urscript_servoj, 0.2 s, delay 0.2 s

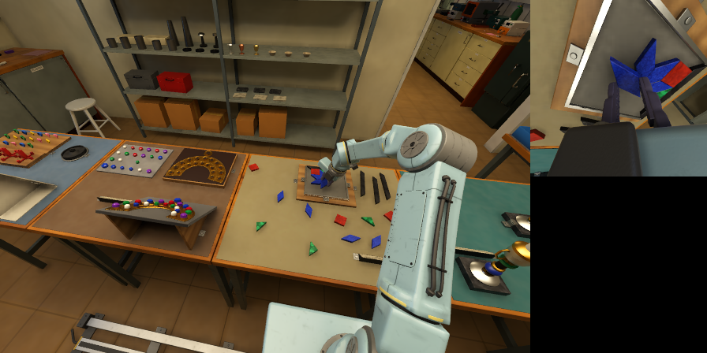R joints 16 52 27 88 -34 42 -127, 666 32 58, 14 13 -98, 70 69 19, 27. Torso joints 533. Base. Camera 21 198 703, 70 12 -71, 17 -99 0
servoj([0.2782, 0.9154, 0.4762, 1.5435, -0.6014, 0.7349, -2.2240])
rq_move(161)
set_torso([0.533])
set_base([0.000, 0.000, 0.0000])

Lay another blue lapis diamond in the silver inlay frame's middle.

servoj([0.2770, 0.9194, 0.4746, 1.5420, -0.6020, 0.7331, -2.2231])
rq_move(255)
